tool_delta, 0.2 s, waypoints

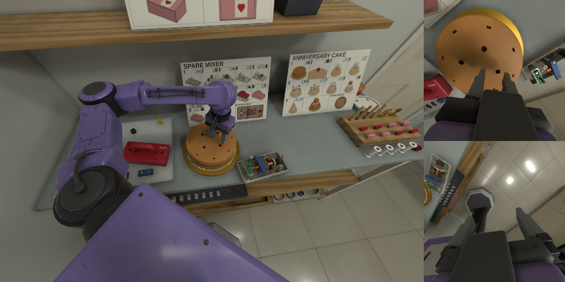R 424 247 13, 0 100 0, 86 0 -52, 94. L 28 496 363, 0 100 0, 85 0 -52, 40. Base. Head 31 55. Camera 622, 0 82 57, 100 0 0

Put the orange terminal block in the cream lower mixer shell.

R500500500 L476433500501500479500 B500500500 E499500
